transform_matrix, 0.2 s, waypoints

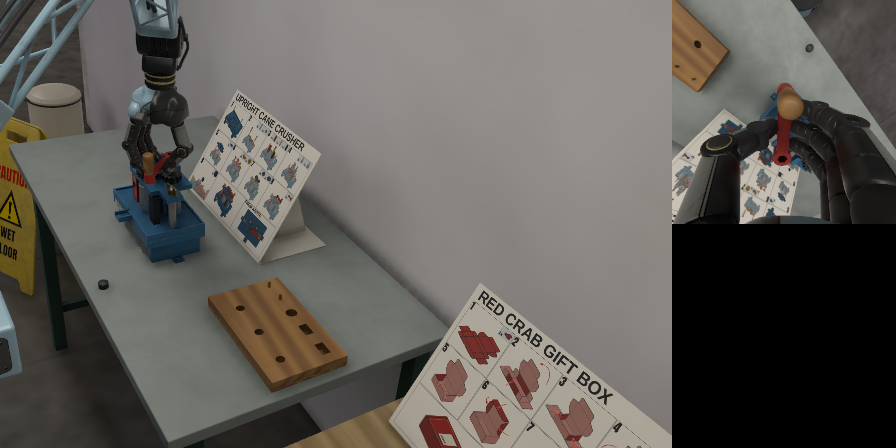R 567 424 265, -2 3 -100, -68 74 4, 12, tips 0 -19 174, 30 17 177, 0 17 177, -30 17 177. Base. Camera 86 -879 973, 51 69 -52, 83 -54 10
matrix: -0.736 -0.677 -0.024 0.567 -0.677 0.735 0.028 0.424 -0.001 0.037 -0.999 0.265; gripper: 0.012; thumb: 0.000 -0.019 0.174; index: 0.030 0.017 0.177; middle: 0.000 0.017 0.177; ring: -0.030 0.017 0.177
base: 0.000 0.000 0.000

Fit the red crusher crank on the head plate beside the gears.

matrix: -0.490 -0.871 -0.032 0.578 -0.871 0.490 0.019 0.452 -0.001 0.037 -0.999 0.276; gripper: 0.000; thumb: 0.000 -0.001 0.167; index: 0.030 0.007 0.173; middle: 0.000 0.007 0.174; ring: -0.030 0.008 0.174
